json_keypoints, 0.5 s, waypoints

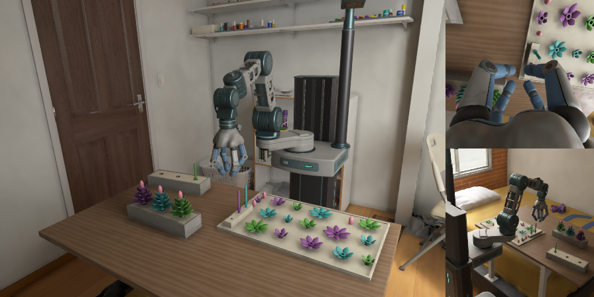R 561 -66 183, 0 0 -100, 58 81 0, 30, tips 0 -25 157, 25 0 157, 0 24 157, -25 0 157. Base. Camera 1450 539 601, -78 -55 -30, -57 82 -4
{"arm": {"points": [561.2, -66.4, 302.7, 546.1, -86.8, 182.7, 575.2, -46.1, 182.6], "thumb": [0.0, -24.5, 157.1], "index": [24.6, 0.0, 157.4], "middle": [0.0, 24.5, 157.3], "ring": [-24.6, 0.0, 157.2]}, "base": [0.0, 0.0, 0.000]}

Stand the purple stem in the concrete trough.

{"arm": {"points": [581.2, -18.5, 263.5, 566.6, -38.6, 143.5, 595.4, 1.8, 143.5], "thumb": [0.0, -24.6, 157.0], "index": [24.7, 0.0, 157.3], "middle": [0.0, 24.2, 157.3], "ring": [-24.7, 0.0, 157.2]}}
